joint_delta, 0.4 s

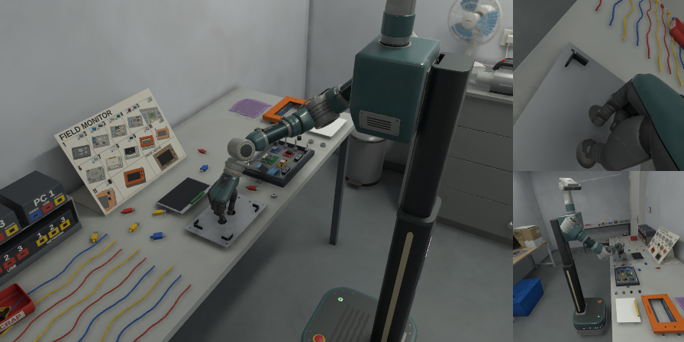R joints 42 3 -74 72 60 -49 -30, 440 227 819, 0 5 -100, 7 100 5, 7, tips 15 30 124, 16 60 125, 6 44 71, -10 40 62, -21 39 57. Torso joints 803. Base. Camera -195 1072 1715, 43 -70 -57, -86 -51 -2

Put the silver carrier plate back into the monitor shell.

R502501501506499496505493t501510497i501491498m500500495r500500496l500501497 B500500500
